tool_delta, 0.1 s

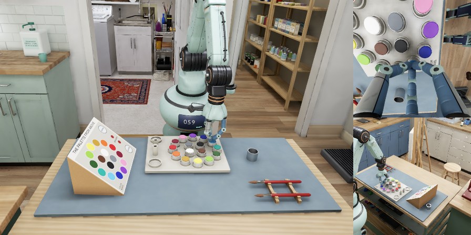R 154 522 864, -1 100 -1, 58 1 82, 3, tips 0 -10 146, 8 4 145, -8 4 146. Base. Camera 591, 1 45 89, 100 -3 0

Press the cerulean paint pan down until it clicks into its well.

R497504514499500500504t500499501i502502501m498502501 B500500500
